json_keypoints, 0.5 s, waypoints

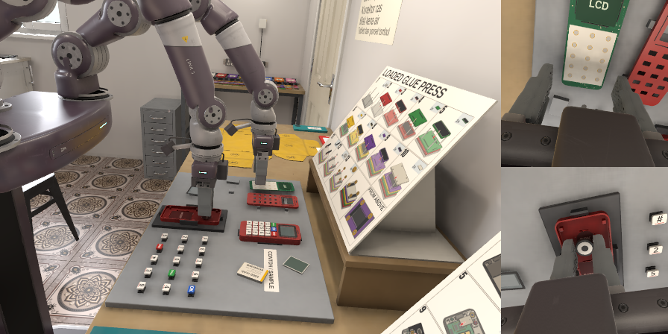R 409 -14 887, 0 0 -100, -1 -100 0, 21. L 531 176 894, 1 0 -100, 7 -100 0, 70. Base. Camera 502 -679 1274, 0 92 -39, 100 3 7
{"right": {"points": [408.9, -13.7, 1006.9, 409.0, 6.4, 886.9, 408.7, -34.5, 887.0]}, "left": {"points": [529.6, 176.8, 1013.8, 533.9, 131.5, 894.0, 527.8, 221.3, 893.6]}, "base": [0.0, 0.0, 0.000]}

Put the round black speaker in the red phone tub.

{"right": {"points": [412.3, -15.6, 996.8, 412.1, 3.2, 876.8, 412.0, -34.9, 876.9]}, "left": {"points": [529.7, 176.7, 1013.7, 533.9, 131.5, 893.9, 527.9, 221.3, 893.6]}, "base": [0.1, 0.1, 0.000]}
